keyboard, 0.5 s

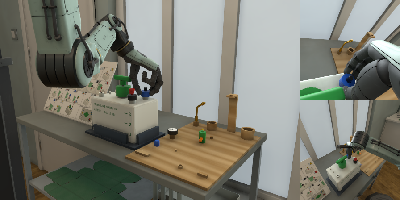R -19 202 947, -1 99 14, 99 -1 15, 25, tips 19 34 148, 31 79 149, 8 78 150, -13 51 67. Base. Camera 385, 0 24 97, 100 1 0

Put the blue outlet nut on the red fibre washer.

> d1 q1 z2 thumb -2 -16 4 index 1 7 2 middle 1 8 2
